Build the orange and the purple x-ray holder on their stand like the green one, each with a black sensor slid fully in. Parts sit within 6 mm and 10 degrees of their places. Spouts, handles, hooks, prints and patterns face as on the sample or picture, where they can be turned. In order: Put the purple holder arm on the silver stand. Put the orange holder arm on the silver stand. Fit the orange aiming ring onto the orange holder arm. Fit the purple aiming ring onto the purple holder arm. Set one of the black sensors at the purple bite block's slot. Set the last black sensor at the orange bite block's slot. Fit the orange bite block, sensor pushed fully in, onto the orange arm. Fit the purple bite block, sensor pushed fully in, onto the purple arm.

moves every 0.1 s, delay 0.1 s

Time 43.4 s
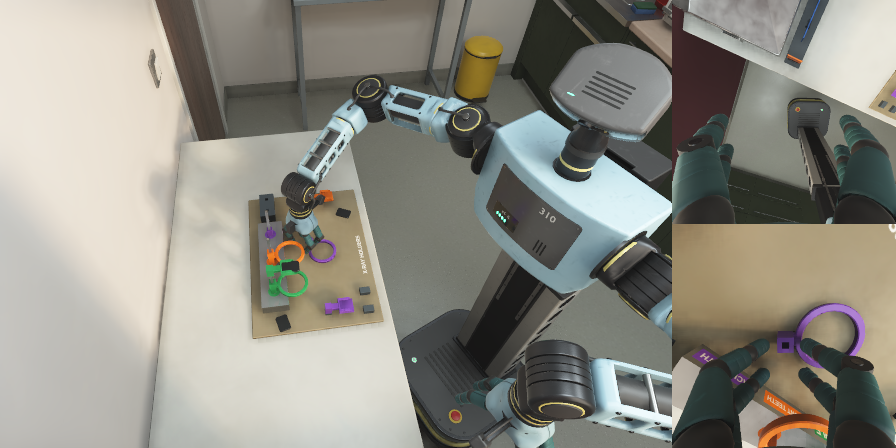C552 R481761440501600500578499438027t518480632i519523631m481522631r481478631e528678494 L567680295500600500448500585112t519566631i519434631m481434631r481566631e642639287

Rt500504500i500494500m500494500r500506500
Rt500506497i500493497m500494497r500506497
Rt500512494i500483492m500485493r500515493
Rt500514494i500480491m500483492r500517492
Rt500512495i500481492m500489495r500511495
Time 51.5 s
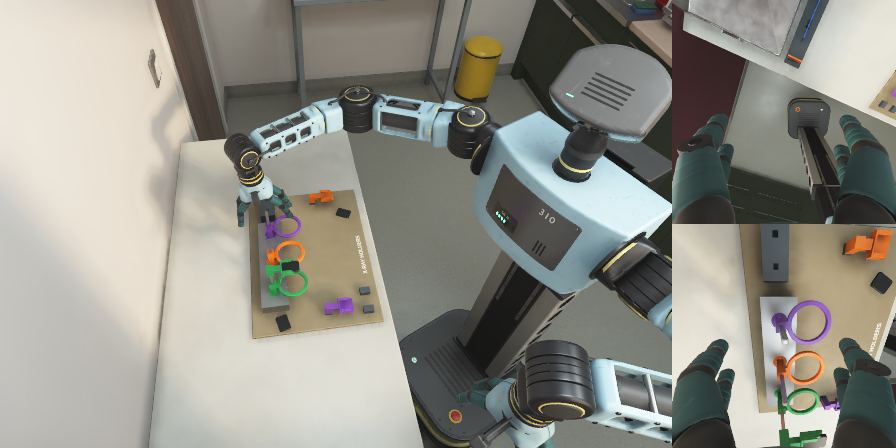C552 R457730441510599501598490516112t518434631i519566631m481566631r481435631e518674478 L567680295500600500448500585112t519566631i519434631m481434631r481566631e642639287

R507474479500498501500t500512500i500489500m500489500r500511500
R511472462500496502500t500511500i500490499m500491499r500510499
R514476446500495502500t500512494i500489499m500490499r500511498
R517482436500494503500t500512490i500489495m500490497r500511494
R518489432499493503500t500517483i500488488m500489491r500513487
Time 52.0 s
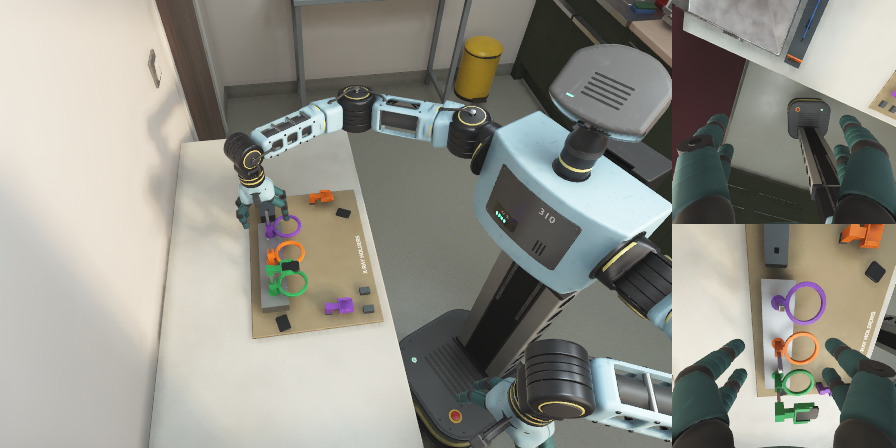C552 R459722430508600502598492520079t518454630i519549631m481550631r481451631e517672475 L567680295500600500448500585112t519566631i519434631m481434631r481566631e642639287

R518494431499493503500t500513486i500483483m500485485r500517483
R518499432499493503500t500505494i500486485m500485484
R518504432499493503500t500503497i500495494m500495493r500505494
R518513434498493502500t500502498i500497495m500495494r500503496
R517524438498494502500t500502499i500499500m500501500r500501500
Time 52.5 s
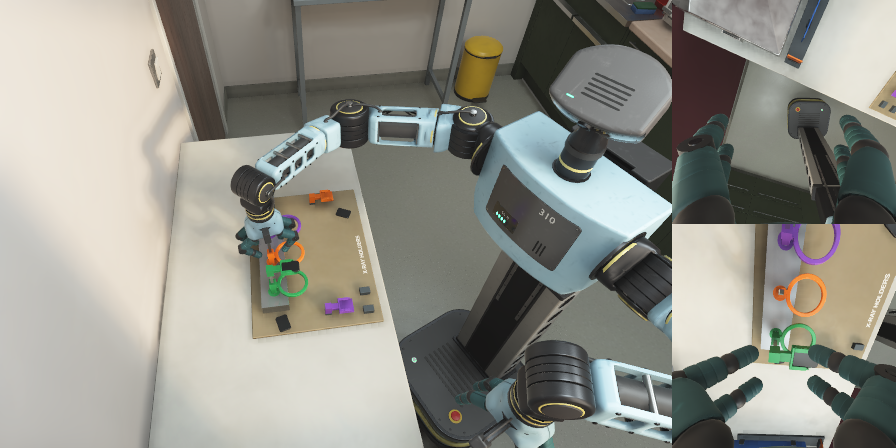C552 R466719402504600502596496529044t519470614i519530615m481531616r481471614e513672460 L567680295500600500448500585112t519566631i519434631m481434631r481566631e642639287

R515536445498495502500t500504498i500493497m500494498r500507497
R513548454499495502500t500501499i500498499m500498499r500502499
R510556463499496502500t500504498i500495498m500494498r500505498
R508563473499497502500t500498501i500502500m500500498r500498500
R506567481499498502500t500498501i500502500
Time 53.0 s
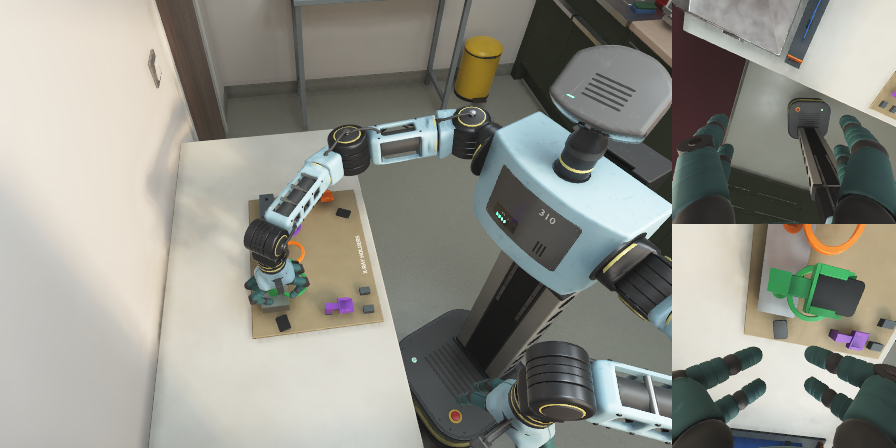C552 R472737378501600501593498537035t519474611i519525612m481527614r481475612e513680441 L567680295500600500448500585112t519566631i519434631m481434631r481566631e642639287

R504568488r500497500
R503563494t500499500m500501499
R501552498
R501537501
hold
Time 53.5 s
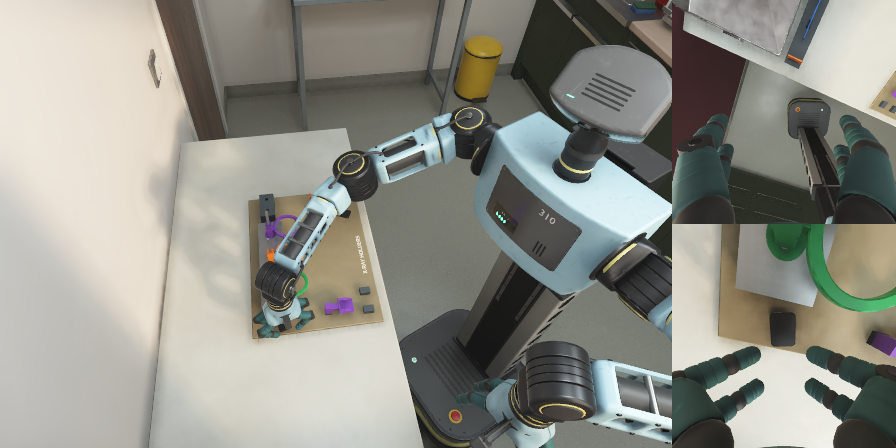C552 R474760373501600501592499538040t519472613i519528613m481528613r481472612e517688434 L567680295500600500448500585112t519566631i519434631m481434631r481566631e642639287

R501509502
hold
hold
hold
hold
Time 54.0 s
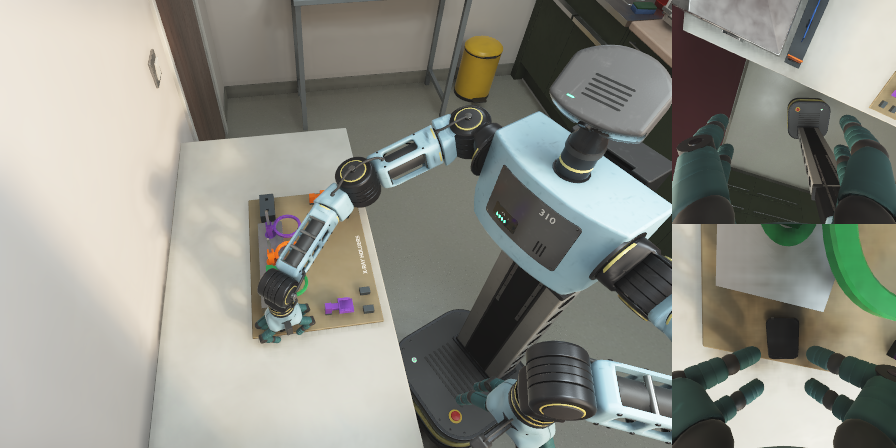C552 R474766373500600500592500538040t519472612i519528613m481528612r481472612e518691433 L567680295500600500448500585112t519566631i519434631m481434631r481566631e642639287

hold
hold
R500499502
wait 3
R501505501500499500500t500503497i500497497m500497497r500503497
R501510501t500509497i500492497m500491497r500509497
R501510501t500509497i500491497m500491497r500509497
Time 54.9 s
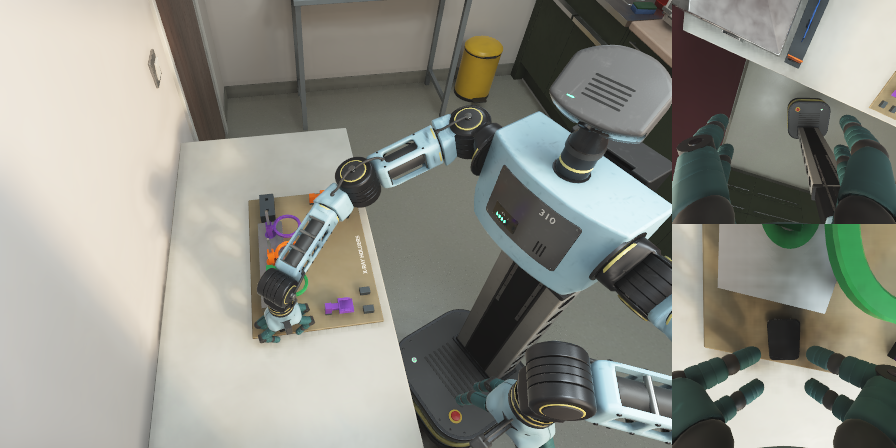C552 R473766373500600500592500538039t519472612i519527612m481528612r481473612e518691432 L567680295500600500448500585112t519566631i519434631m481434631r481566631e642639287

R501507501t500509499i500491499m500490499r500510499
Ri500494499m500494499r500506499
Rt500502499i500496498m500497498r500503498
R501501502499500500500t500502498i500495497m500498498r500502498
hold
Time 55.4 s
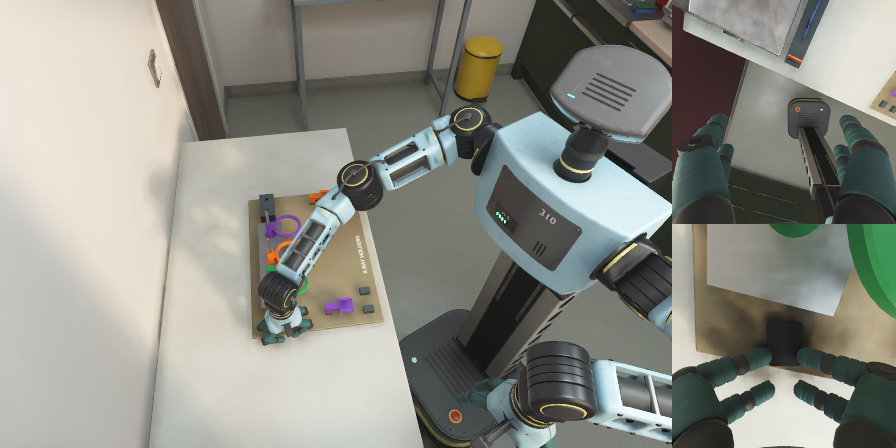C552 R473769373500600501592500539021t519482610i519519610m481517609r481484609e519692431 L567680295500600500448500585112t519566631i519434631m481434631r481566631e642639287

Rt500504498i500494497m500497498r500503498
Ri500495498r500502499
Rm500498499
Rm500499500
R503495501500498500500
R508485501500496500500
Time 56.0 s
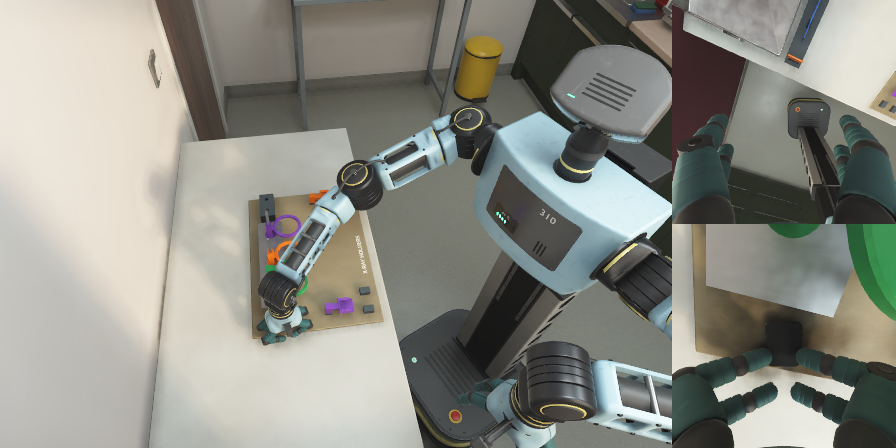C552 R473769373500600500592500539020t519482608i519518608m481514606r481486607e519692431 L567680295500600500448500585112t519566631i519434631m481434631r481566631e642639287

R519477499500489500500r500501500
R536475499499479500500t500504498i500494497m500499499
R553478498499469499500i500493497m500498499r500502499
R564481499499462499500t500505498i500492496r500502499e494492529
R569483504500458499500m500497499r500503499
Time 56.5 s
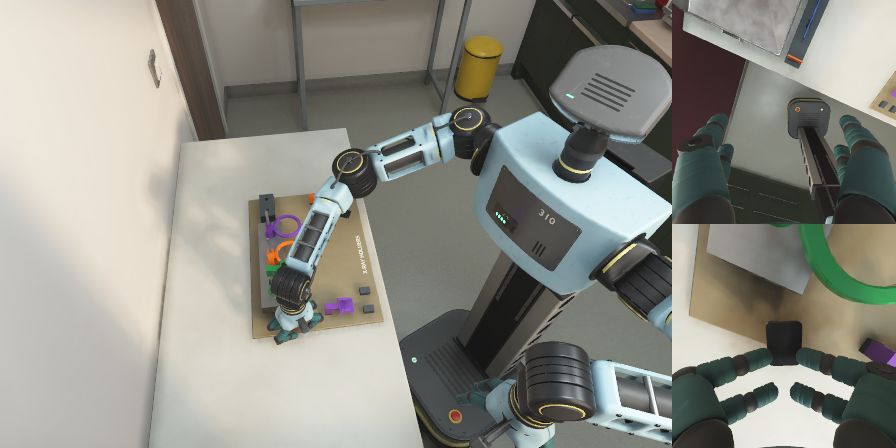C552 R483762372499600499582501557019t519483609i519518609m481513606r481487607e516689440 L567680295500600500448500585112t519566631i519434631m481434631r481566631e642639287

R571484511500455498500t500506497i500490495r500503499
R569485521500454498500t500507496i500489494m500497498r500503498
R565485531500454498500m500497499r500503499
R561489540500455498500m500499500r500501500
R558496545501456498500t500506497i500490495r500499501
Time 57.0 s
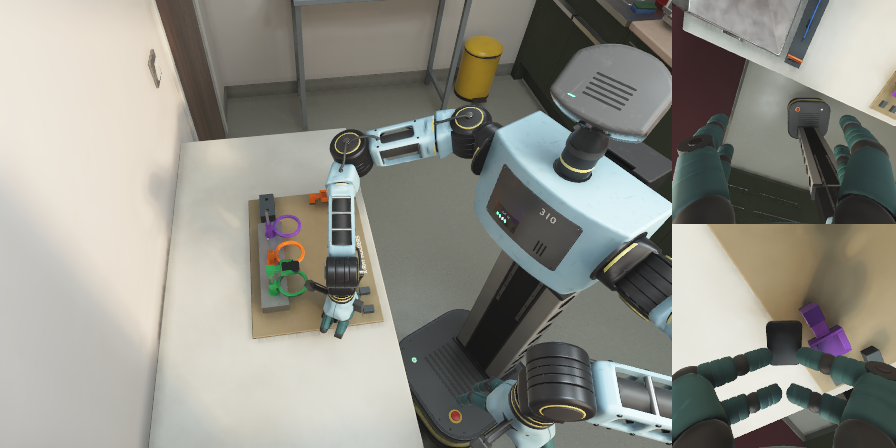C552 R510755377500600499534501594019t519483609i519518610m481509605r481491605e514686454 L567680295500600500448500585112t519566631i519434631m481434631r481566631e642639287

R548507541501463498500t500505497i500491495m500502501
R534518530501473498500t500504498i500492496m500503502r500497502
R520520517501484498500i500493496
R509514508
R504507503
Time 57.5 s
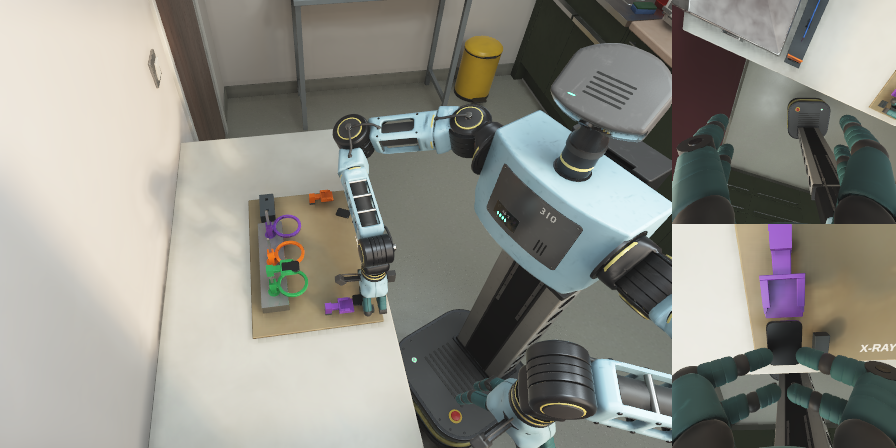C552 R528758392502600500487501599019t519483609i519518610m481511606r481489606e516686466 L567680295500600500448500585112t519566631i519434631m481434631r481566631e642639287

hold
hold
hold
R499502500501501501500
R497505499503501502500
R495507499503501503500
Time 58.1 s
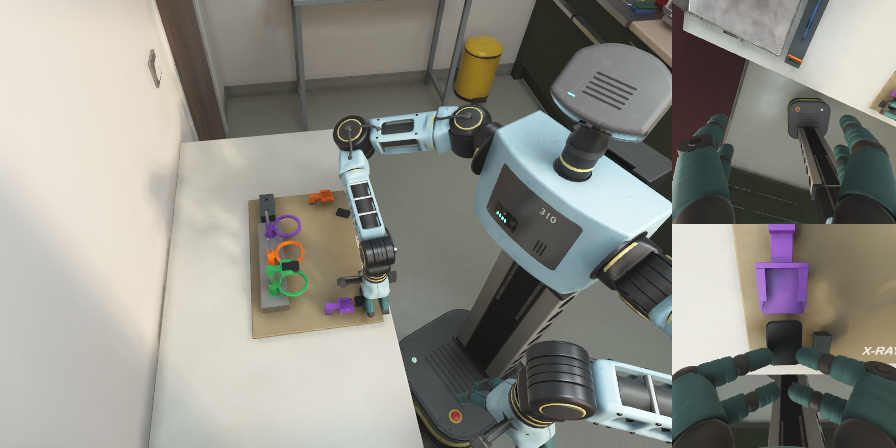C552 R529760392503600501485500599019t519483609i519518610m481512607r481488607e516687466 L567680295500600500448500585112t519566631i519434631m481434631r481566631e642639287

R495506499
R494504500
R493502500
R494500500
R495499500
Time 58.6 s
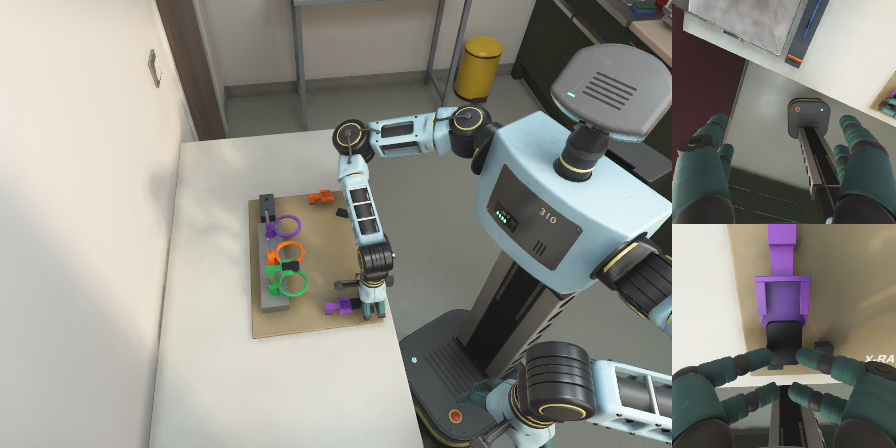C552 R526762392500600503486497599019t519483609i519518610m481512607r481488607e516688463 L567680295500600500448500585112t519566631i519434631m481434631r481566631e642639287

hold
hold
hold
Rt500503499i500494496
Rt500501500i500498499
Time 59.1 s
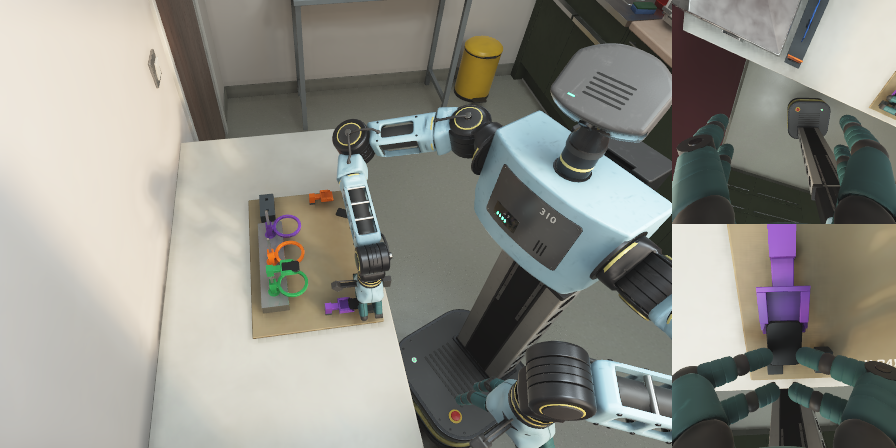C552 R525762391500600503486497599019t519483609i519518610m481512607r481488607e516688463 L567680295500600500448500585112t519566631i519434631m481434631r481566631e642639287

Rt500499500i500501500m500501500r500499500
R500499500t500497500i500504500m500503500r500497500
Rt500494500i500506500m500506500r500494500
Rt500490503i500510503m500514505r500486505
R500500501i500508502m500513505r500487505
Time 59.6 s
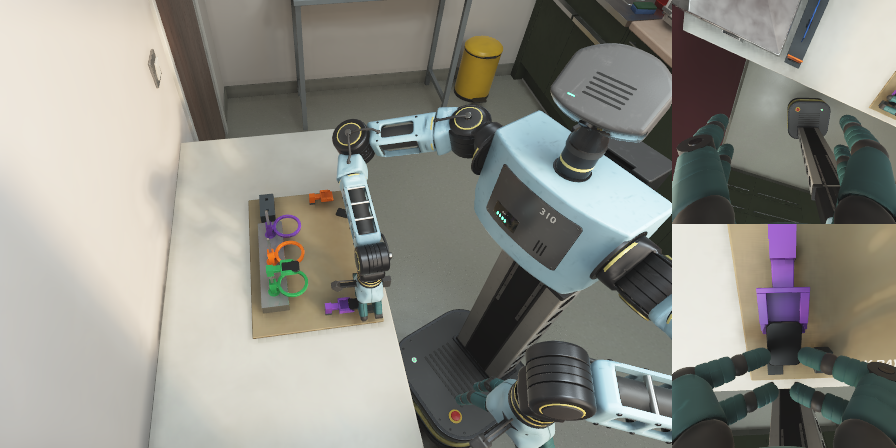C552 R525762391500600503486497599027t519479610i519522610m481515607r481485607e516688463 L567680295500600500448500585112t519566631i519434631m481434631r481566631e642639287

Rm500510504r500489504
Ri500502501m500506502r500494502
hold
hold
hold
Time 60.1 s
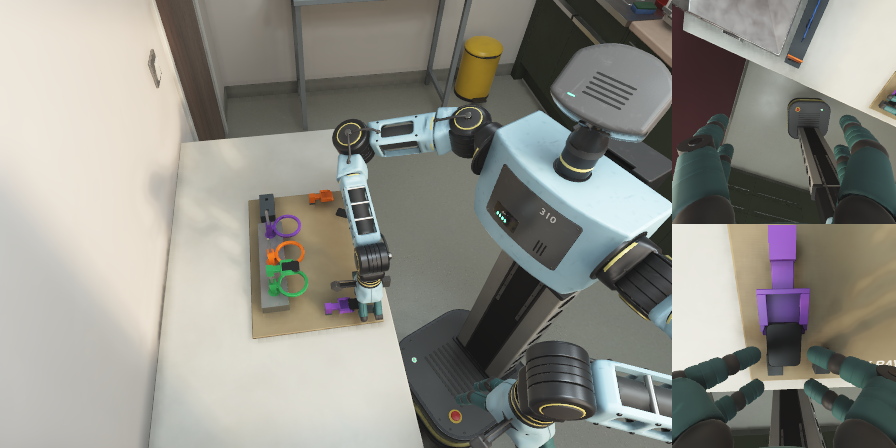C552 R524762391500600503486497599040t519472612i519528613m481528612r481472612e516688463 L567680295500600500448500585112t519566631i519434631m481434631r481566631e642639287

R501499501
R501498501
R501496501
R500489505500501500500
R500483511500502500500
R498484525499504500500
R497489539499507500500
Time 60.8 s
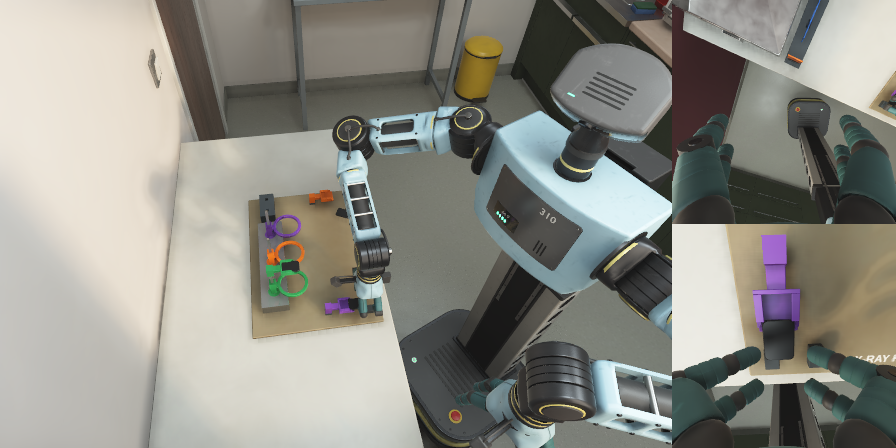C552 R524758393500600503487497599040t519472612i519528613m481528612r481472612e516686465 L567680295500600500448500585112t519566631i519434631m481434631r481566631e642639287

R496495551499509500500
R495499557500510499500
R493501560500510499500
R491502561500511500500
R487503562500511500500
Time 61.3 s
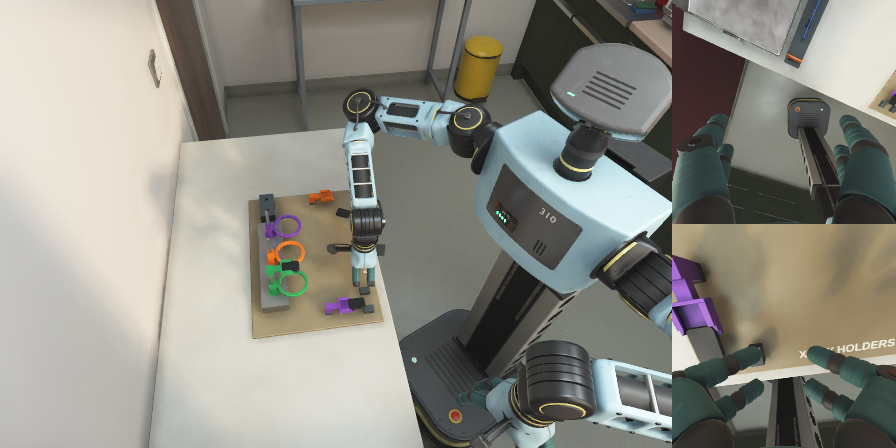C552 R521757417501600501501499600040t519472612i519528613m481528612r481472612e525679489 L567680295500600500448500585112t519566631i519434631m481434631r481566631e642639287

R483503564500511500500
R483503566500511500500
R486504569500512501500
R492505570500512501500
R497506571500512501500e544478530
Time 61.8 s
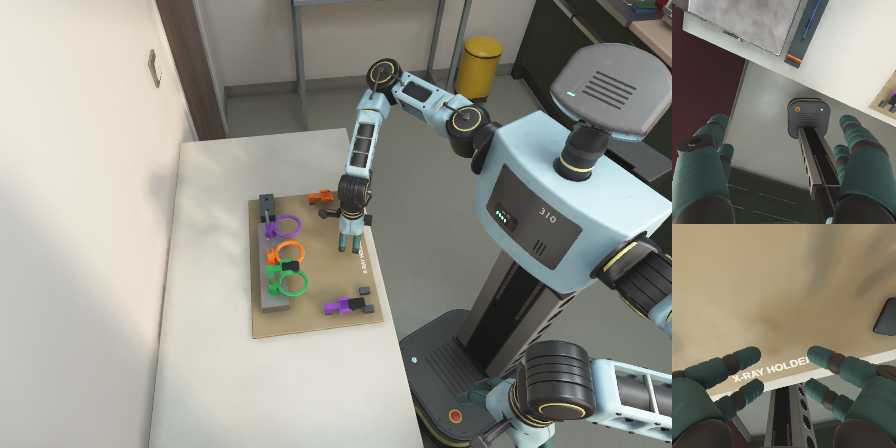C552 R515759441500600500516500599040t519472612i519528613m481528612r481472612e538672504 L567680295500600500448500585112t519566631i519434631m481434631r481566631e642639287

R503509568500511500500
R507511562500511500500
R508515549500508500500
R506516535500506501500
R503513520
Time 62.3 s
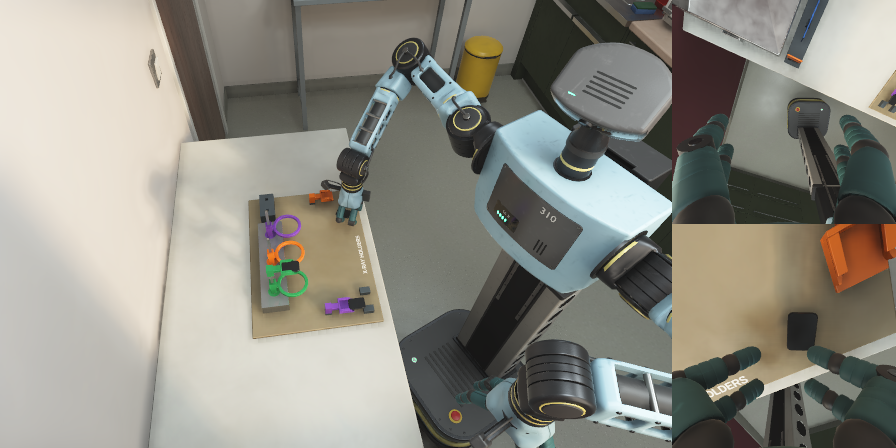C552 R516763467500600499531500595040t519472612i519528613m481528612r481472612e555663514 L567680295500600500448500585112t519566631i519434631m481434631r481566631e642639287

hold
R501502503
hold
hold
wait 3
R501500499
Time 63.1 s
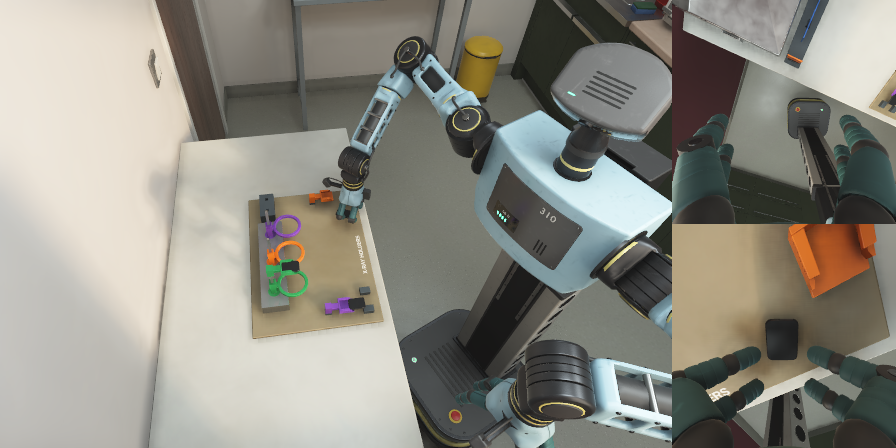C552 R516766470500600500532500595040t519472612i519528613m481528612r481472612e556662514 L567680295500600500448500585112t519566631i519434631m481434631r481566631e642639287

R501500498
hold
hold
R501499500
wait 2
R501505500t500509497i500492496m500491497r500509497
R501510500
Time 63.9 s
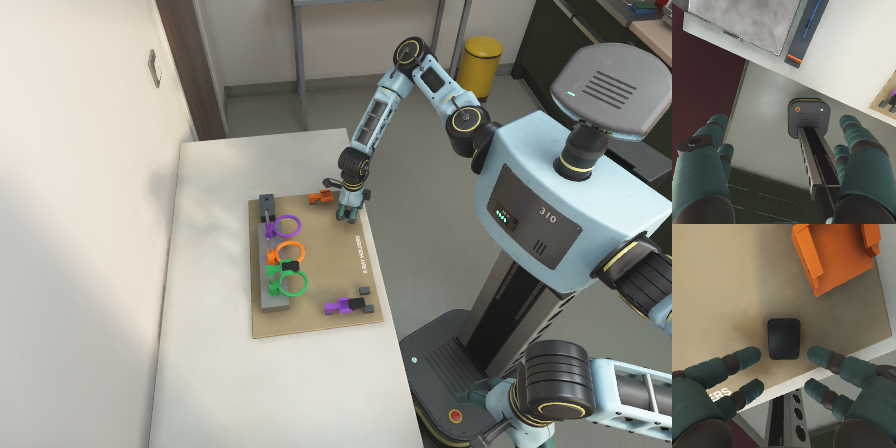C552 R516766470500600500532500595040t519472612i519528613m481528612r481472612e556663514 L567680295500600500448500585112t519566631i519434631m481434631r481566631e642639287

R501511500t500508497i500492496m500491497r500509497
R500507500t500506499i500493499m500494499r500506499
Rm500495500r500505500
R501501500t500502498i500497498m500497498r500503498
Rt500502498i500496497m500497497r500503497
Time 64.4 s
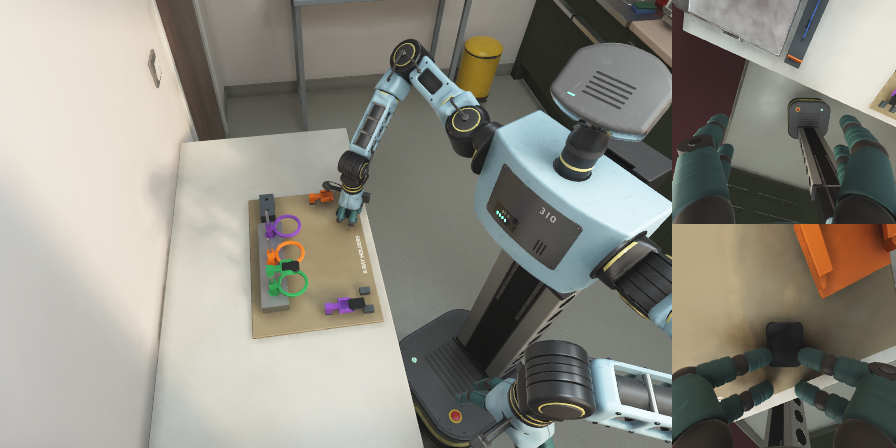C552 R516769470500600500532500595021t519482610i519520610m481517609r481483609e554664514 L567680295500600500448500585112t519566631i519434631m481434631r481566631e642639287

hold
Rt500503500i500495498m500497499r500503499
hold
R501495501500500499500
R501485502
R500474505500497499500t500503499i500495498r500501500
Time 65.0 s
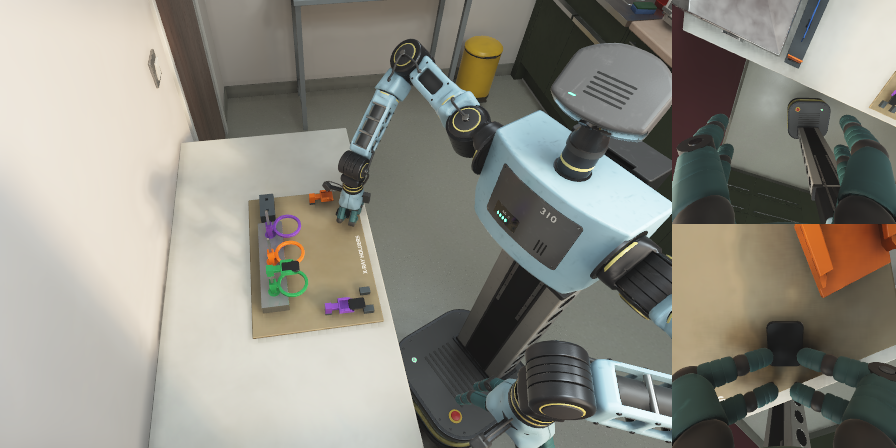C552 R516769470499600500532500595020t519483609i519519609m481513607r481487607e554664514 L567680295500600500448500585112t519566631i519434631m481434631r481566631e642639287

R500464511500491500500t500504497i500494497m500498499r500502499
R499467523500481499500t500505497i500493497e529487508
R498479538500470499500i500492496m500497499r500503499
R497495543499466498500t500506497i500491496r500503499
R497506539499469498500i500491495m500498499
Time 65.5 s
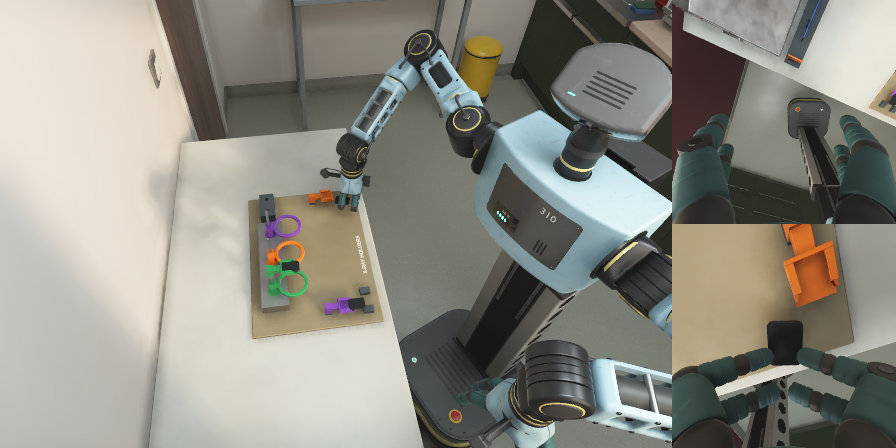C552 R515757476501600500515500599019t519483609i519519609m481511606r481489606e563659516 L567680295500600500448500585112t519566631i519434631m481434631r481566631e642639287

R498510528500478499500t500505498r500501500
Rt500504498i500492496m500501501r500499501
Rt500503498i500494496m500502501r500497501
Rt500503498i500495497m500503502
Rt500502499m500503502r500497502
